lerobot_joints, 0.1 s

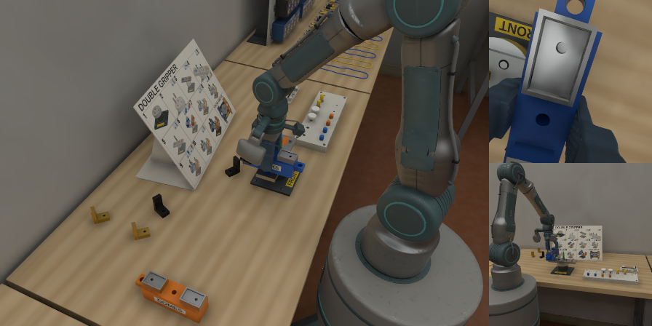R joints 3 10 131 0 39 -15, 406 -19 979, 0 0 -100, -22 98 0, 43. Torso joints 174. Base. Camera 11 661 1695, 42 -61 -67, -81 -59 3
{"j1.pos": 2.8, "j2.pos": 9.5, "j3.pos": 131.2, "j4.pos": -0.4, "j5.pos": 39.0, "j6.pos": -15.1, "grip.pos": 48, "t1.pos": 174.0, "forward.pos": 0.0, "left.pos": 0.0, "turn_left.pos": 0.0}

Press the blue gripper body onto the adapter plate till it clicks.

{"j1.pos": 2.4, "j2.pos": 9.9, "j3.pos": 131.5, "j4.pos": -1.1, "j5.pos": 38.5, "j6.pos": -14.2, "grip.pos": 37, "t1.pos": 174.2, "forward.pos": -0.1, "left.pos": -0.1, "turn_left.pos": 0.0}
